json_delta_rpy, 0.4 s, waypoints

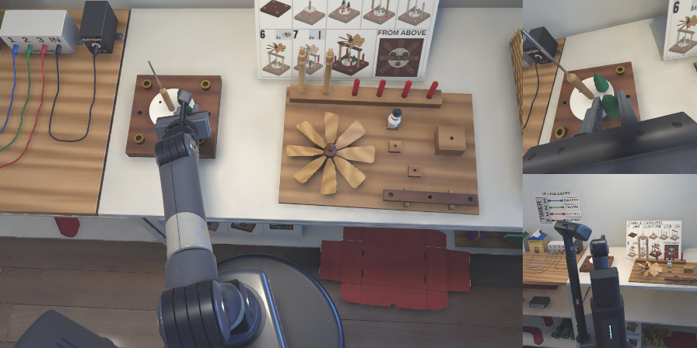R 499 -39 126, 74 -12 -66, -15 -99 2, 26. Base. Camera -74 -130 1156, 34 -3 -94, -27 -96 -7

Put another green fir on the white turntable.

{"arm": {"position": {"x": 27.1, "y": 54.4, "z": -19.4}, "rotation": {"roll": 0.3, "pitch": -0.2, "yaw": 0.4}, "grip": 0.16}}
